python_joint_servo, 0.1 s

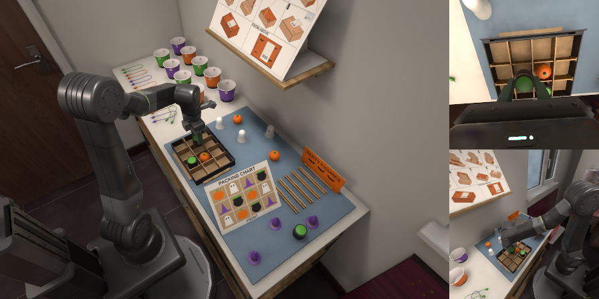R joints -39 24 93 -1 62 39, 434 218 112, 1 -1 -100, 0 -100 1, 41. Torso joints 373. Base. Camera 184 -447 883, 31 55 -78, 84 -54 -4
arm.servo_j([-0.681, 0.421, 1.629, -0.009, 1.089, 0.684])
arm.gripper.move(0.041)
torso.move(0.373)
base.move(0.000, 0.000, 0.000)

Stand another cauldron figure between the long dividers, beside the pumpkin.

arm.servo_j([-0.693, 0.427, 1.641, -0.004, 1.072, 0.694])
arm.gripper.move(0.036)
